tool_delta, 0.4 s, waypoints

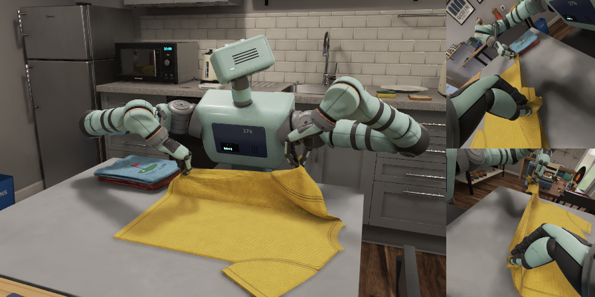R -108 366 1030, 16 88 44, 83 12 -54, 0, tips 11 29 105, 18 39 105, 3 42 106. L 191 310 923, 4 99 10, 99 -2 -15, 0, tips 13 -30 105, 18 -42 106, 5 -43 106. Base. Camera 1242, 0 28 96, 100 0 0

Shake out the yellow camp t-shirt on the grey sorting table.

R494500515501503500500t507541477i496476486m502485491 L496500530499504498499t506461477i496525485m499513492 B500500500
